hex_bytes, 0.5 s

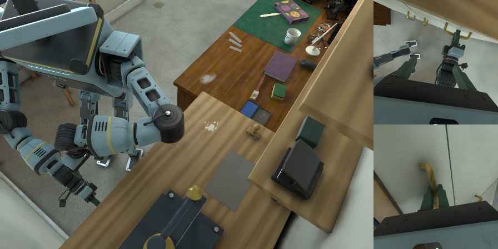R -306 1086 256, 66 58 -48, -47 82 34, 12. L -330 883 367, 0 100 1, -51 1 -86, 90. Base. Camera 1827, 4 85 53, 100 -4 0

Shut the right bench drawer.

8048197D27F97FE7F69F08008008008008008002F8802804802
